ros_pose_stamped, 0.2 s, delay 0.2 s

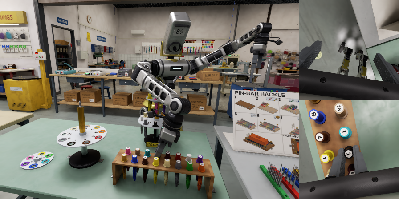R 527 -445 116, -22 -26 -94, -75 66 0, 17. L 489 290 440, 0 0 -100, 23 -97 0, 110. Base. Camera 966 -772 477, -81 52 -26, 54 84 2
right_pose: {position: {x: 0.5265, y: -0.4446, z: 0.1162}, orientation: {x: 0.406, y: -0.897, z: 0.072, w: 0.157}}
right_gripper: {position: 0.0171}
left_pose: {position: {x: 0.4895, y: 0.2903, z: 0.4399}, orientation: {x: -0.993, y: -0.116, z: -0.003, w: 0.001}}
left_gripper: {position: 0.1100}
base: {forward: 0.0000, left: 0.0000, turn_left: 0.000}

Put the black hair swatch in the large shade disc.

right_pose: {position: {x: 0.5264, y: -0.4446, z: 0.1238}, orientation: {x: 0.406, y: -0.898, z: 0.072, w: 0.157}}
right_gripper: {position: 0.0126}
base: {forward: -0.0002, left: 0.0000, turn_left: 0.000}
